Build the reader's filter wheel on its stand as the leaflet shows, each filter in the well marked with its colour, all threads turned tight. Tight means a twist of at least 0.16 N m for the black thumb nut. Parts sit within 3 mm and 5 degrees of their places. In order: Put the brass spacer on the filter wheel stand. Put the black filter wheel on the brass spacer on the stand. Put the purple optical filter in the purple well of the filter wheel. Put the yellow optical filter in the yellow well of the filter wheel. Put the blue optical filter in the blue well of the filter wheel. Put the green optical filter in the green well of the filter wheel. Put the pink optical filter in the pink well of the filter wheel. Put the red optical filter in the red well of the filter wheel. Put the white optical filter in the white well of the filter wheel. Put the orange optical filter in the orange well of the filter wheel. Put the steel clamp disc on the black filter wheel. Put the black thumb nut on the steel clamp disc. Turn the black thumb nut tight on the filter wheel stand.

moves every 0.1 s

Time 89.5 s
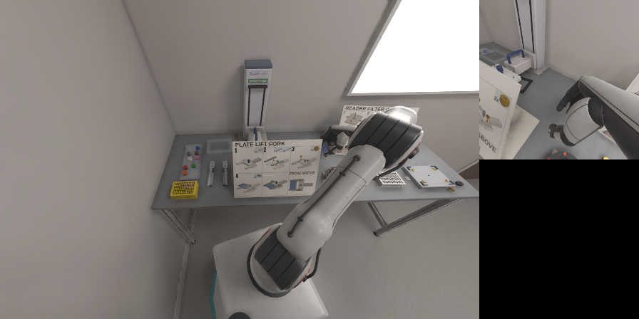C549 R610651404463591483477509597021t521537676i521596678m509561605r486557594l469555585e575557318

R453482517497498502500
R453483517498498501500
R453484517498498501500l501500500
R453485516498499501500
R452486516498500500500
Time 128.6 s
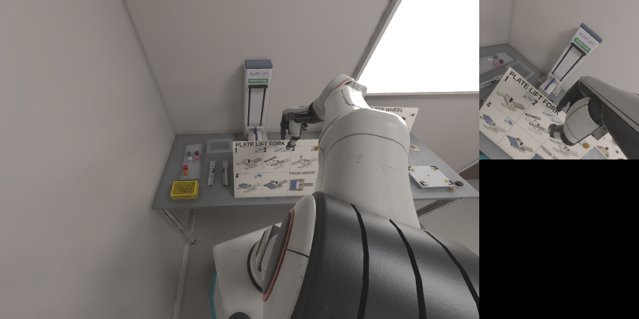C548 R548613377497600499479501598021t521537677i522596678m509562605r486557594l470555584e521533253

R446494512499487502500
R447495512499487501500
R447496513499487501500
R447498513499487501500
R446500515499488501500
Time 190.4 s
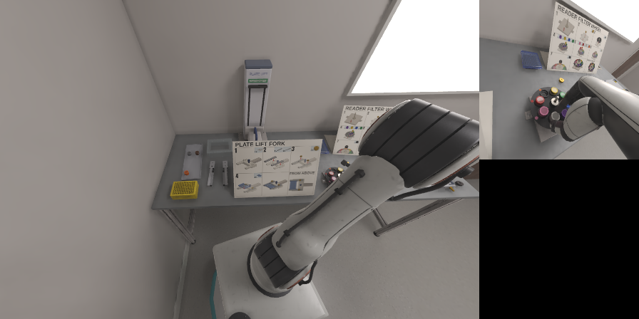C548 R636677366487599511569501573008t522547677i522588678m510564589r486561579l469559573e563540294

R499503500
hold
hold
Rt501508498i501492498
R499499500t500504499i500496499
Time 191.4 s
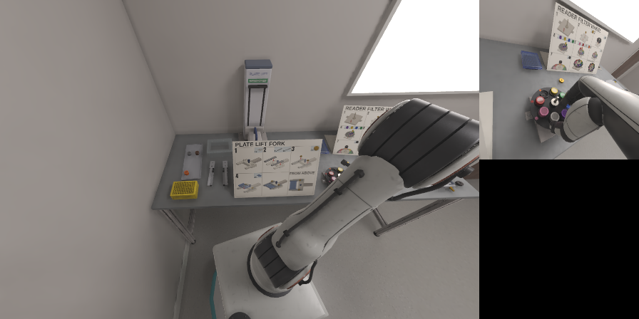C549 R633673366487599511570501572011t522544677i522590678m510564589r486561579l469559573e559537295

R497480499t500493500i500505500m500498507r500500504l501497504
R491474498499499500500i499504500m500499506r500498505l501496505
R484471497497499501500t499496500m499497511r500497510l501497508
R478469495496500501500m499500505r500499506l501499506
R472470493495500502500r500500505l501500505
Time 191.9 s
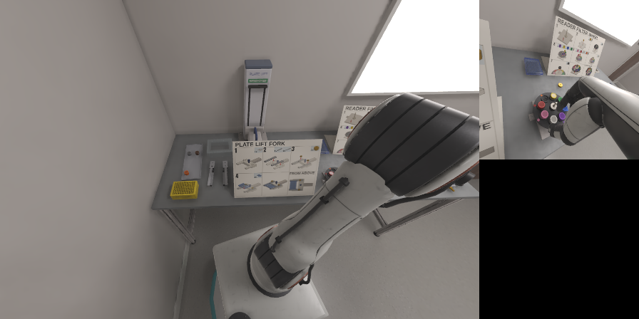C548 R631663365487599509568502573019t522538677i521596678m509561598r486558587l469555579e550534287

R465470492493500503500m500500503r500500503
R460472491492501503500m500500503r500500503l500500503
R457474492492501503500m500500503
R454476492492502503500m500500503r500499502
R454479492492503503500m500500503
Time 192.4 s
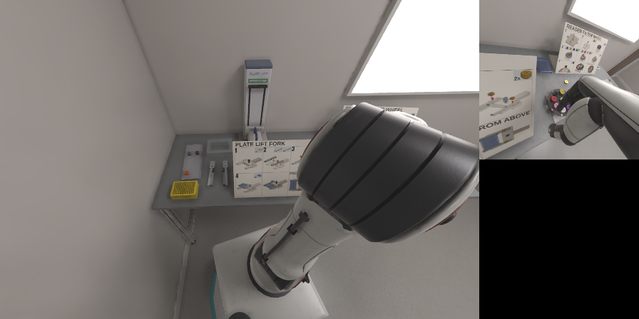C548 R608646360484599498570513570020t521537677i521596678m509561602r486558592l469555584e530530274

R453482493492504503500m500501503r500499501
R450485495492505503500
R449487497493506503500
R448490498494507503500
R448493498494508503500
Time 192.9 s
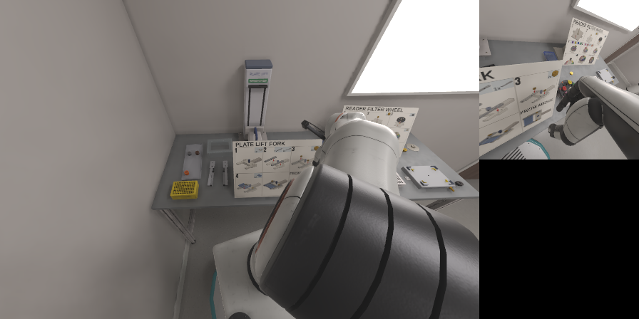C548 R581638356480597489577523559020t521537677i521596678m509561605r486557593l469555585e520532257

R448496499494509502500
R448497501495510502500
R447500502496511502500
R447501502496513502500
R448503502496514502500
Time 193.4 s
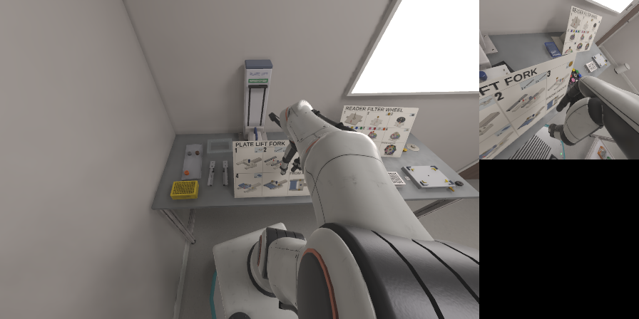C549 R550635356477597487588526539020t521537677i521596678m509561605r486557593l469555585e524532249

R447504503496514502500
R447505504497515502500
R448506505497516502500
R448507505497517501500
R448508507497517501500
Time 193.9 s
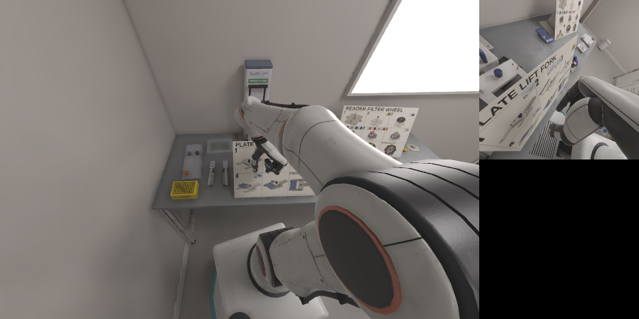C548 R524639359475596491596525510020t521537677i521596678m509562605r486557593l469555585e533531263

R447509508497517500500
R448509508497517500500
R447509509497517500500
R447509510497517500500
R448510511496517500500
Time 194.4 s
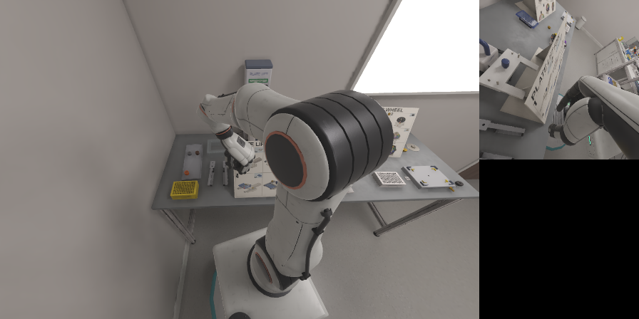C548 R495644364477597495595521476020t521537677i521596678m509561605r486557593l469555585e523532287

R449510511496517500500
R449510513496517500500
R450511514496517500500
R451512514496517500500
R451513515496517499500
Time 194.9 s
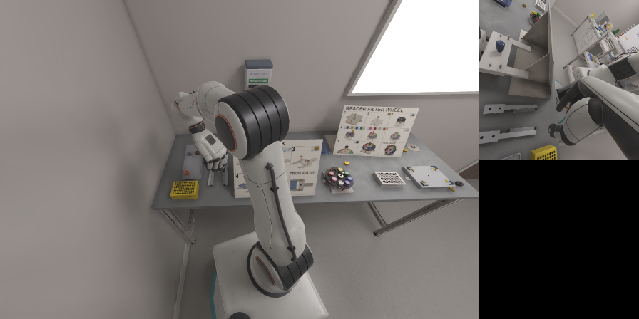C548 R468649371481598495583514445020t521537677i521596678m509562605r486557593l469555585e505542309

R451514516496517500500
R453516517496517500500
R454517518497517500500
R455519518497517500500
R458522517497517501500
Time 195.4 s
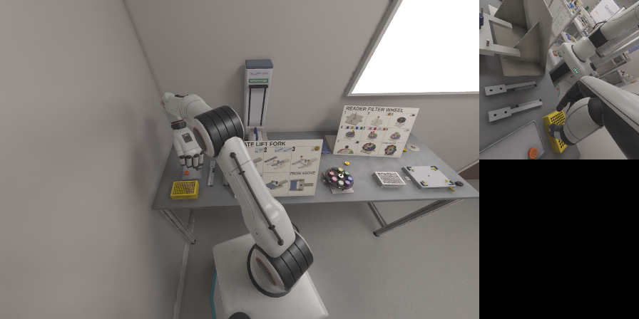C548 R443658381485599494561504421020t521537677i521596678m509562605r486557593l469555585e488564328

R460526517497516501500
R467529515498513501500
R475531512499510501500
R485529508499506502500
R492525505
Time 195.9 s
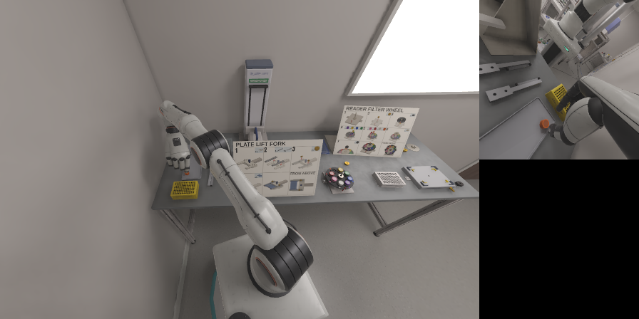C548 R427674387486599492541498409020t521537677i521596678m509562605r486557593l469555585e479591340

R497517502
R499512500
R500506500
hold
hold
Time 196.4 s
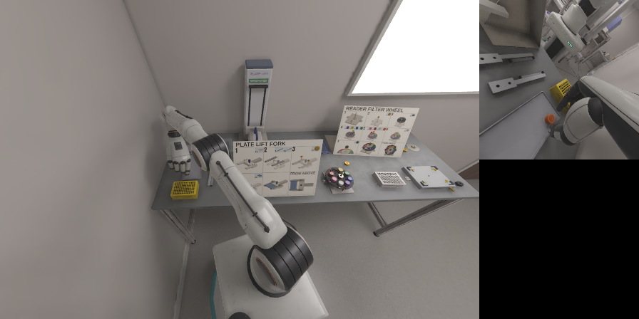C548 R426680388484598492541499409020t521537677i521596678m509562605r486557593l469555585e479594341

hold
hold
hold
R502499499
R503499498
hold
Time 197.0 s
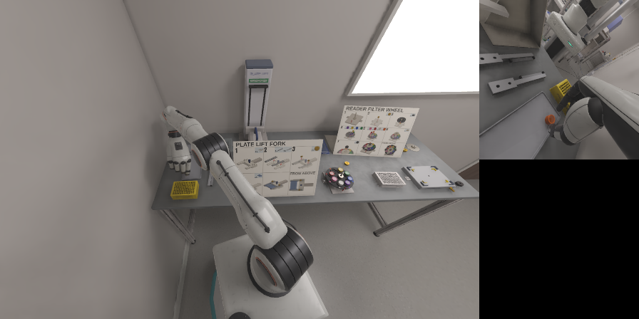C548 R426680388484598492541500409020t521537677i521596678m509562605r486557593l469555585e479593340

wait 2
Rt500501500i500499500
R501501499i500498500
R501503499500501500500
R500505499t500501500
R500505499
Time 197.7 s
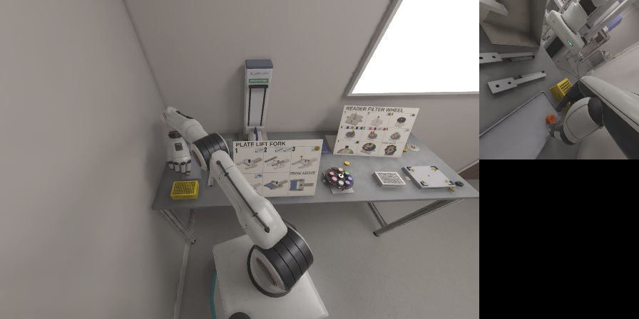C548 R426682388484598492541499409019t521538677i522594678m509562605r486557593l469555585e479594341

R500504499
R501504499
R502505499
R502505499
R501504500
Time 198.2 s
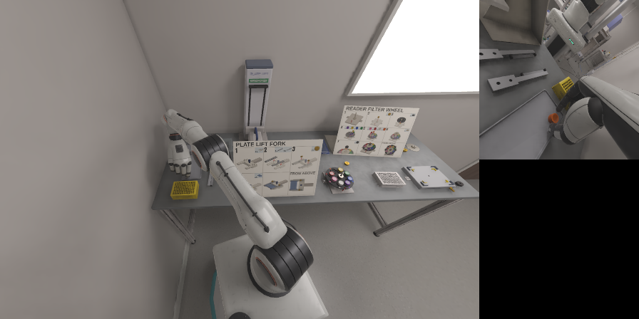C548 R426685388484598492541500409018t521539677i522594678m509562605r486557593l469555585e479595341

R501503500
R501501499
hold
hold
Rt500505500i500494500
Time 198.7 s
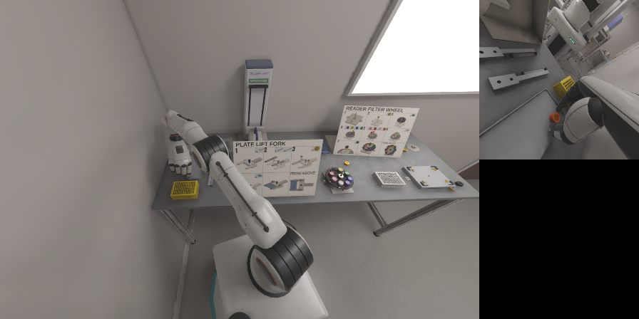C548 R426686388484598493541500409018t521539677i522594678m509562605r486557593l469555585e478595341

hold
Rt500505500i500494500
Rt500504500i501493500
Rt500504500i501494500
Rt500501499i500497499
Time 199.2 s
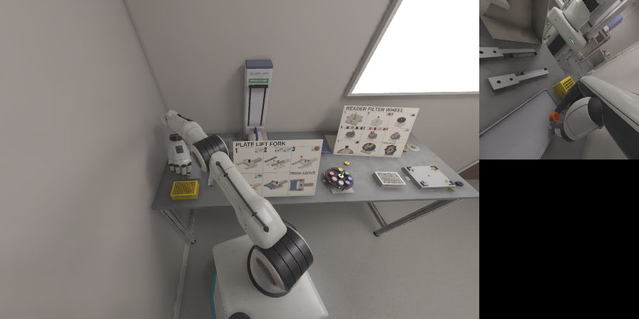C548 R426686388484598492541500409009t522544677i522587679m509562605r486557593l469555585e478595341

Rt500505499i500495498m500500499r500500499l501500499
Rt500509497i501492497m500500495r500500496l501501496
Rt501511497i502490497
Rm500500495r500500496l501501496
Rt501510497i501490497m500500496r500500496l501501496
Rm500500496r500500496
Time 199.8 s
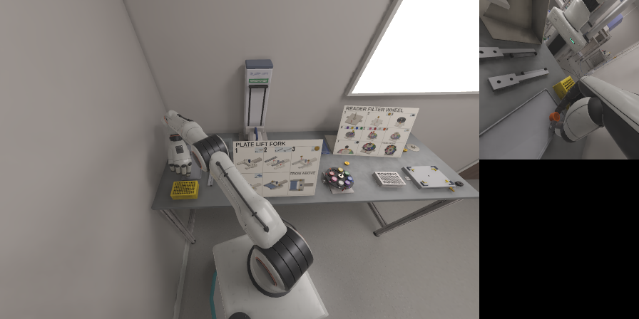C548 R426686388484598492541500409008t521545676i522586678m509562599r486557588l470557579e478595341

Rm500500496r500501496l500501497
Rt501510498m500500496r500501496l500501497
Rm500500496r500501496l500501497
R501496499m500500496r499501496l500501497
R501492499m500500496l500501497
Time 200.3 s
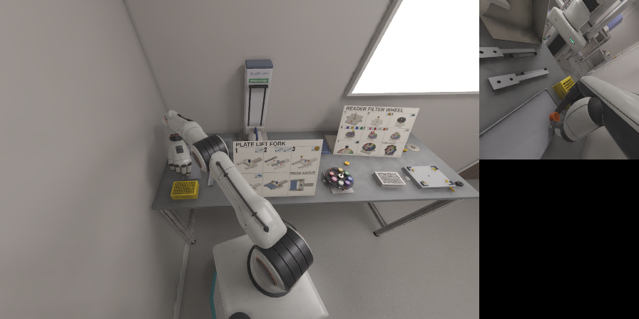C548 R426685388484598492541500409008t521545676i522586678m510562593r486558582l469558574e478595341

R501486499
R502479498m500501497r500502499l500501499
R502475493
R502476485
R502476475500500499500
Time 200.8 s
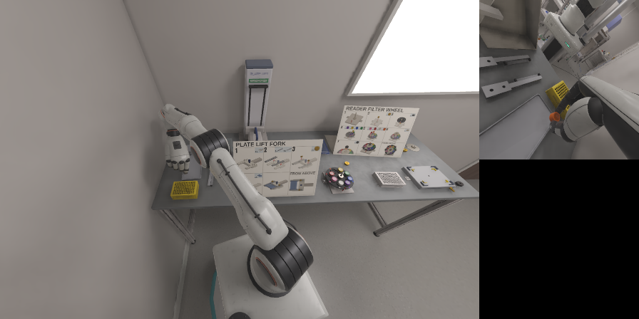C548 R426675385484598493540500409008t521545676i522586678m510563589r486560580l469560572e480586338

R502473466
R503470461
R504468460
R503471463
R503476468
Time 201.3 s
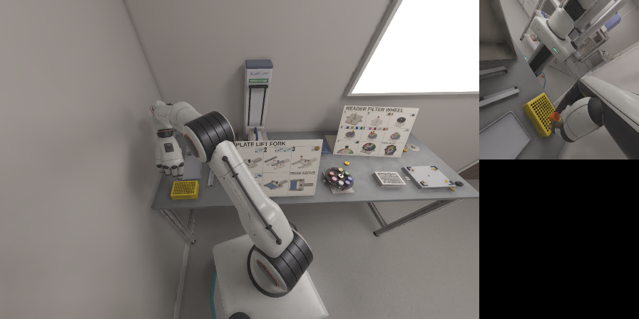C548 R427660366484599494540501409008t521545676i522586678m510563589r486560580l469560572e485563324

R502485474
R502495479
R502500481
R502498483
R502494486
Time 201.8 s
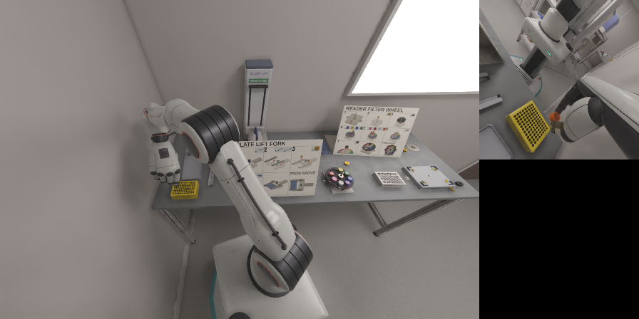C548 R427656354484599493540500408008t521545676i522586678m510563589r486560580l469560572e487555317

R502492489
R502493493
R501497496
hold
hold
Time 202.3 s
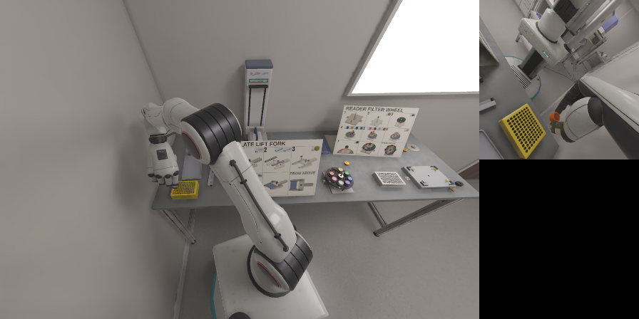C548 R427654351485599493540500409008t521545676i522586678m510563589r486560580l469560572e488553315

hold
B499499500
B498494500
B496488500
B493482500
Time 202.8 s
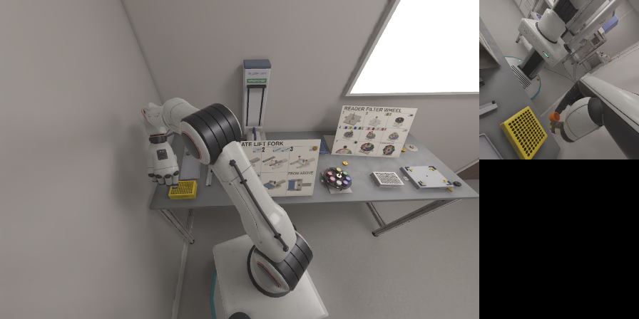C549 R426652354485599493539499408008t521545676i522586678m510563589r486560580l469560572e485551318

B490476500
B488470500
B486464500
B484459500
B482454500
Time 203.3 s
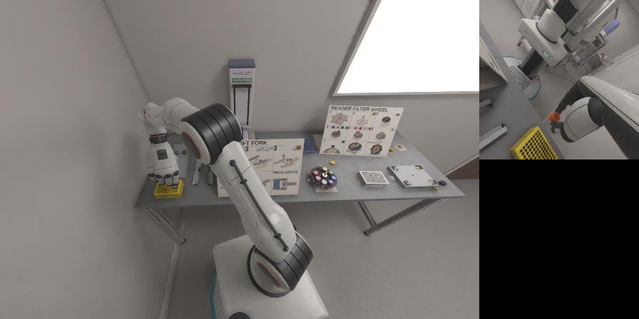C549 R430654348485599493540499408008t521545676i522586678m510563589r486560580l469560572e488553313

B481451500
B479447500
B477443500
B476439500
B475437500
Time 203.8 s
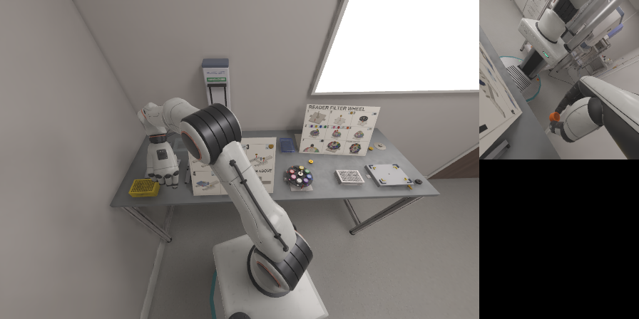C550 R428656346485599493540500408008t521545676i522586678m510563589r486560580l469560572e485555310

B474435500
B474434500
B475434500
B474433500
B474434500
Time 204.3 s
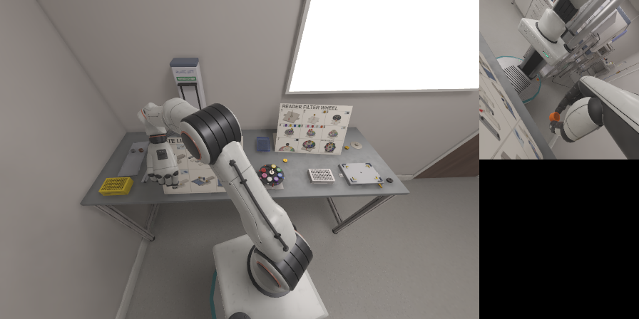C549 R432655349485599493540499408008t522545676i522586678m510563589r486560580l469560572e489554314

B474435500
B475436500
B476439500
B477441500
B478445500
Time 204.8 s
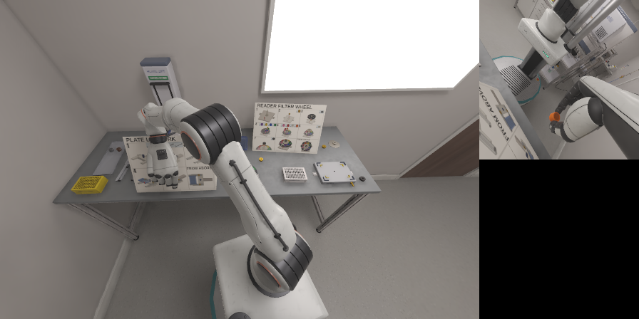C549 R428655350484599493539500408008t521545676i522586678m510563589r486560580l469560572e485554314

B479448500
B481452500
B484458500
B485462500
B487468500
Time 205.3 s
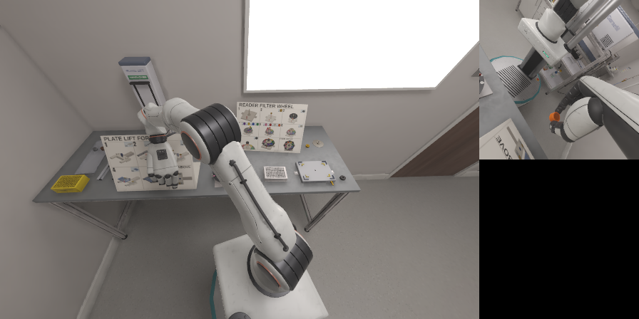C549 R427654351484599493539500408008t522545676i522586678m510563589r486560580l469560572e485553315

B490474500
B492479500
Rt502511497r499501499 B495486500
B497492500
hold
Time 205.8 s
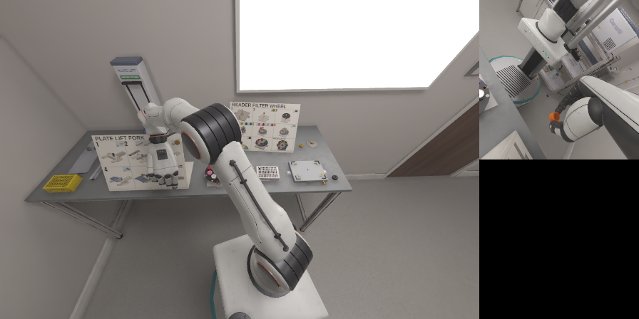C549 R427653350484599493539500408008t522545676i522586678m510563589r485561580l469560572e487552314

hold
hold
hold
hold
R504499502
